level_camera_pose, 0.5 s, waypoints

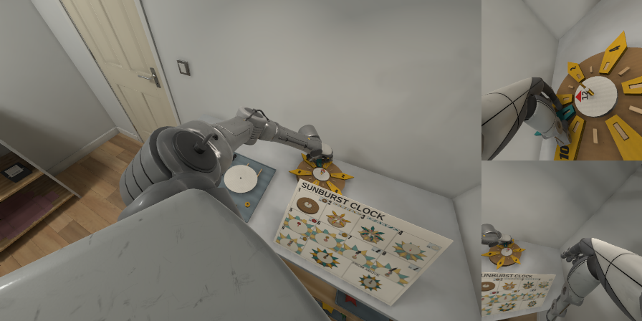R 335 154 128, 0 100 0, 85 0 52, 104, tips 9 -10 133, 25 112 135, 7 113 135, -11 113 131. L 415 731 604, 4 99 17, -100 3 7, 13, tips 16 -30 122, 18 -72 124, 7 -48 70, -11 -46 62. Base. Head 59 50. Camera 1618, 0 76 64, 100 0 0
R584538282500600500585500552104t500500500i500500500m500500500r500500500 L604683401504599517400503507013t500500500i500500500m500500500r500500500 B500500500 E500500

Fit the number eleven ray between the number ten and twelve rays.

L604683401505599516400503507027t498511501i499491500m500501506r500501505
